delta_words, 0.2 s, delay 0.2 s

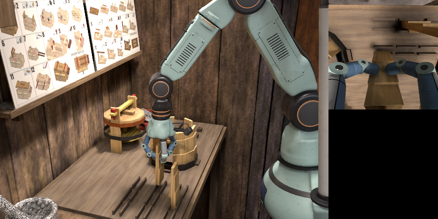R -14 547 987, -1 100 -1, -75 -1 -66, 15, tips 0 -16 131, 12 5 132, -15 8 132. Base. Camera 675, 0 35 94, 100 0 0

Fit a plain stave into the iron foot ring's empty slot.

R right 24 up 97 away 13 ccw 3 close 15t500502499i493498496m509496495 B500500500
